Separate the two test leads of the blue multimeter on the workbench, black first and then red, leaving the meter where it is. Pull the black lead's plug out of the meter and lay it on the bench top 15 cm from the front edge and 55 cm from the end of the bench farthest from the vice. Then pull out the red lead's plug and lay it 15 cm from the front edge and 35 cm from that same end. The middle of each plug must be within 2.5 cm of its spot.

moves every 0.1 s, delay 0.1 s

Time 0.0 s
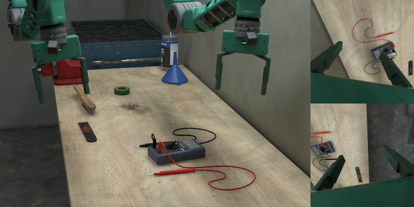C518 R443598559514599492408510461104e401567647 L555595563493599486404497527104e525563654

hold
R500502500 L500502500
R500508500e500508500 L500508500e500508500
R500517500e500517500 L500517500e500517500
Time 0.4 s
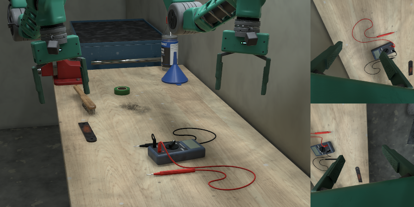C518 R444598559514599492408510461104e401567647 L555595563493599486404497527104e525563654

R500525500e500524500 L500525500e500524500
R500529500e500525501 L500529500e499525501
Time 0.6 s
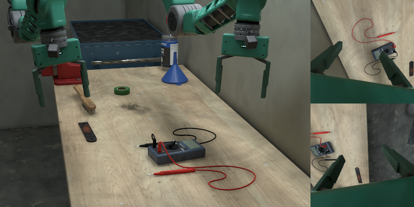C518 R444601559514599492408510461104e401570647 L555598563493599486404497528104e525566654

R500527500e500524501 L500527500e500525501
R500525500e500524501 L500525500e500524501
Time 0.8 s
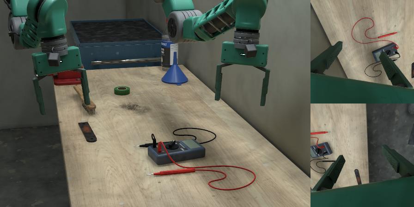C518 R444607559514599492408509461104e401574648 L555603563493599486404497528104e524571654

R500523500e500524500 L500523500e500524500
R500524500e500524500 L500524500e500524500
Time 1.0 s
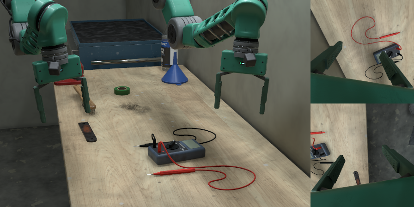C518 R443612560514599492408509461104e401579648 L555608563493599486404497528104e524575655

R500524500e500524500 L500524500e500524500
R500522500e500524499 L500522500e500523499
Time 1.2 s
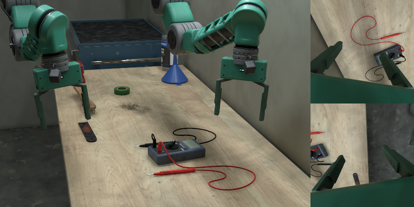C518 R444616559514599492408510461104e401584648 L555613563493599486404497528104e524580655

R500515500e501521498 L500515500e501521498
R500508500 L500508500
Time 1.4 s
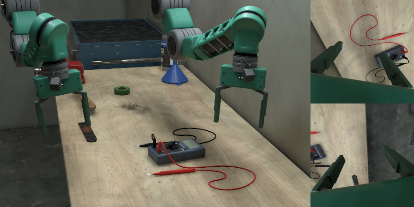C518 R443621559514599492408510461104e401589648 L555618563493599486404497528104e524585655

R500502500
hold
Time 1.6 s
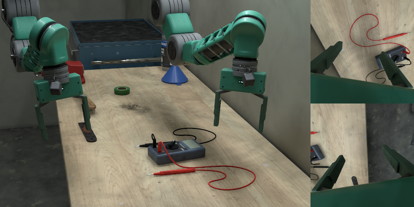C518 R443623560514599492408510461104e401592647 L555620563493599486404497527104e525588654

hold
hold
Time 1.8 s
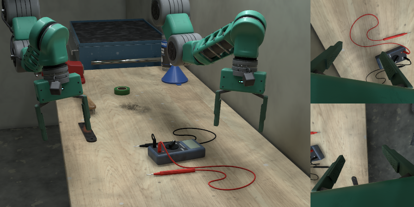C518 R444623559514599492408510461104e401592647 L555619563493599486404497527104e525588654

hold
R511499506498498499460 L496500502499495501460
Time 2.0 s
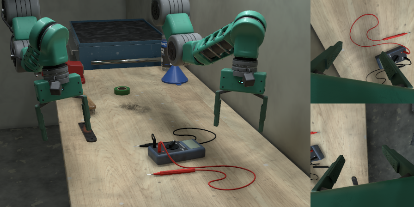C518 R444623559514599492408510461104e401592647 L555620563493599486404497527104e525588654

R523498513496495498460 L491501505498490502460
R536498522493492498460 L486502509498485503460
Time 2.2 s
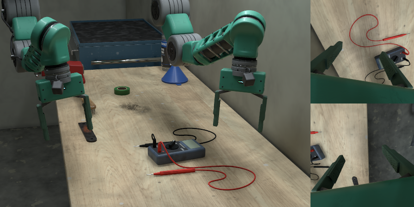C518 R446622560515598491409510459104e401592648 L554619563493599485403496524104e524588655

R543499526492490497500 L484503511498482504500
R547499528492490497460 L483502511497481505460
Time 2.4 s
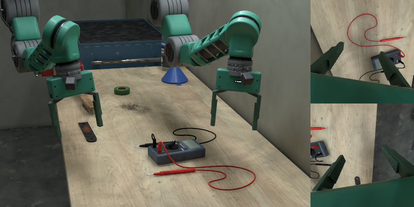C518 R453622565516598487412508454099e401593651 L551620565493598483401495513093e523590657

R549499529492490497460 L483502511496480505460
R548501529492490497461 L483502512497480505460
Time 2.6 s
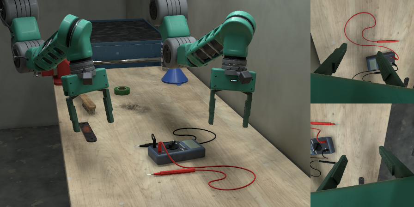C518 R463622570519597483415507447083e401594654 L547620567492598479400492500075e521592661

R548503529493491496500 L483503512497480505460
R548506529494491497500 L482504511497480505460
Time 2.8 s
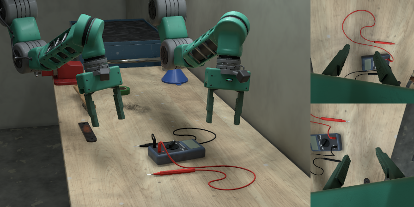C518 R472622576522595479419506442065e400594656 L544621570492597476402488487064e519594666

R548508528494492497500 L482505511497480504460
R546512525493492497500 L482505512497480504460
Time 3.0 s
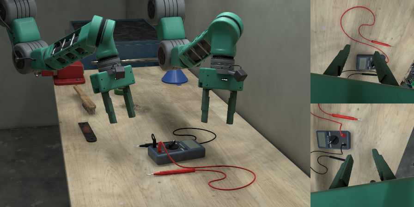C518 R481623582525594476423505437048e400595658 L541621572492596473405485474058e517596670

R542515521493491496500 L482506512496480505460
R532517512493491497500 L482507513496480505460
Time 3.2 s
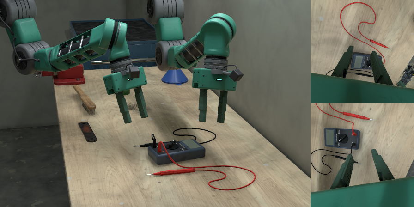C518 R490626586528592473426503433048e401596658 L537622574493595470409482462041e515597675

R521518502494492497500 L482509513497480505464
R510512497496495498500 L481509512497480505500
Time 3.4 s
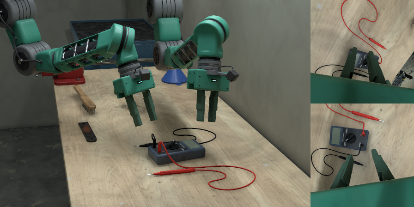C518 R496629589531591471430501428048e401596659 L534624577495594467416478450023e513599681

L481510512497480505500
R500500499499499499500 L481511514497480505500
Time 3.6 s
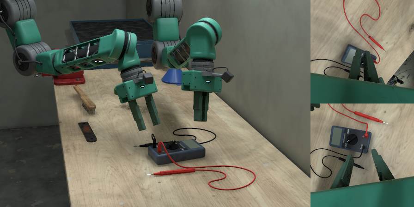C518 R498631588533589470433500426048e401597659 L530626579496593464424474440005e511599686

L482512514497480504500
L483513510497481504500
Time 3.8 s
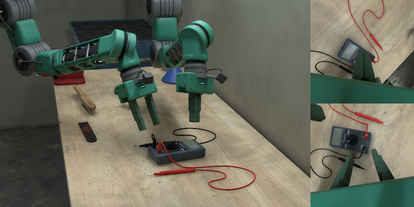C518 R498631588534589470433500426048e401597659 L527628582498592462434470431000e509600692

L487515506497482504500
L492518500497485504500
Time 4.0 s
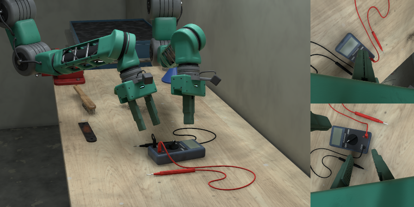C518 R498631588534589470433500426048e400597659 L523630583501592460444467424000e509600697

L497519496497488503500
L499513495498492502500
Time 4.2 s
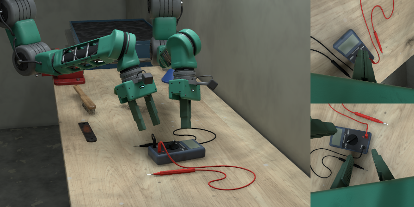C518 R498631588534589470433500426048e400597659 L522634583503591459453465419000e508600700

hold
hold
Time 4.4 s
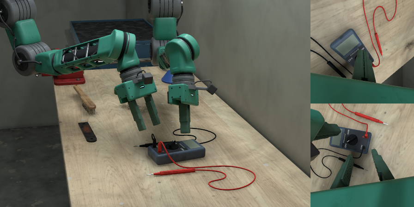C518 R498631588534589470433500426048e400597659 L522636582504590458457463417000e509600701

hold
R503508497 L501508500
R507516495 L502516500501501500500
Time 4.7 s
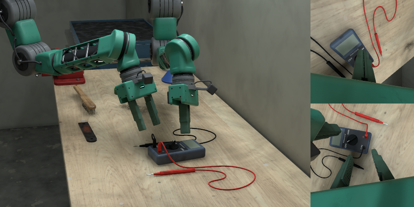C518 R498631588534589470433500426048e400597659 L522636582504590458457463417000e509600701

R508521493 L502520501
R508519494500500500467 L501517500
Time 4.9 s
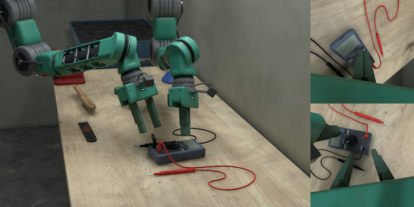C518 R499634587534589470433500426048e401597659 L522639582504591458457463417000e508600701

R506516494 L499515501
R505515495 L499512502
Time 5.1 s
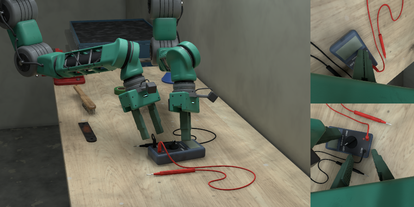C518 R500638586534589470433500426048e402597658 L522642582503591458457464417000e508600701

R503511495 L500511504
R501507495 L500513506
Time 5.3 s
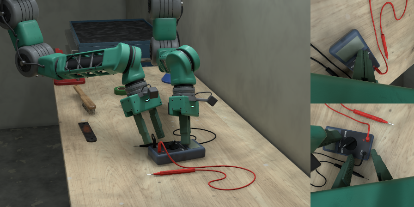C518 R501641585534589470433500426041e403597657 L522645583503591458457464417000e508600702

R498504495 L499517508
R498504497 L499521510
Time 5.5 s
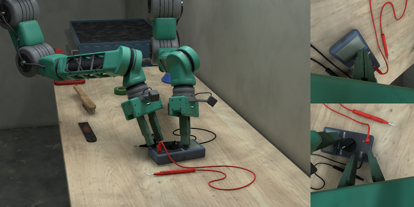C518 R502642583534589470433500426024e404597657 L522645583503590457457463418000e508600703

R498503499 L499522510
hold
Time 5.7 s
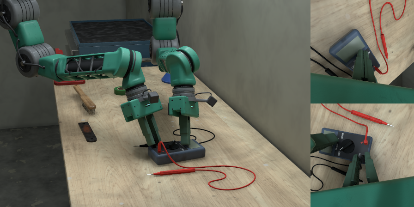C518 R502643582534589470433500426015e404597657 L522645583503590456457462418000e508599704

hold
R499500502500500500485
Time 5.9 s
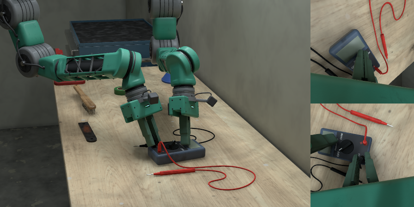C518 R501643582534589469433500426015e404597657 L522645583503590456457461419000e508599704

hold
hold
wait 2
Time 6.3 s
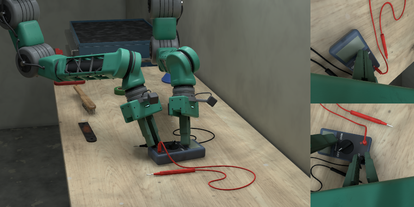C518 R501643582534589469433500426015e404597657 L522645583503590456457461419000e508599704

hold
hold
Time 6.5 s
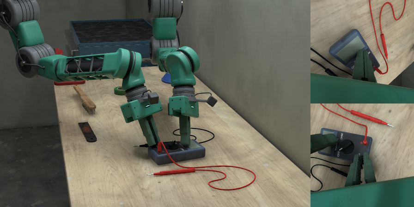C518 R502643582534589470433500426009e404597657 L522645583503590456457461419000e508599704

hold
hold
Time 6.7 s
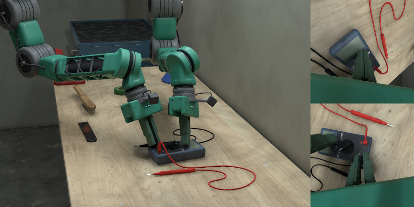C518 R502644582534589470433500426008e404597657 L522645583503590456457461419000e508599704

hold
R498497501
R498494501
R498490501
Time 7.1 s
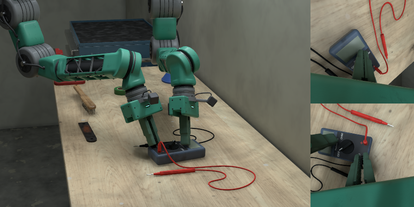C518 R502644582534589470433500426008e404597657 L522645583503590456457461419000e508599704

R498485501
R498477501
